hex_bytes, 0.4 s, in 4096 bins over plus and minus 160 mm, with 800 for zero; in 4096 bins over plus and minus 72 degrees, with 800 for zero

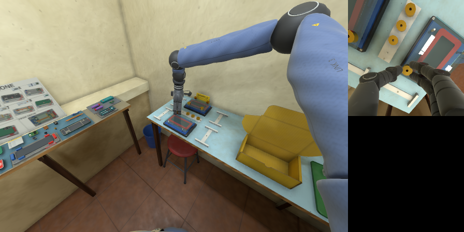R 28 515 669, 0 100 0, -15 0 -99, 15, tips 0 -20 176, 15 17 178, -15 20 178. Base. Camera 581, 0 64 76, 100 0 0

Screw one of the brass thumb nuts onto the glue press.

80F80B8087FE808CCAFED800800800800800800800800800800800800
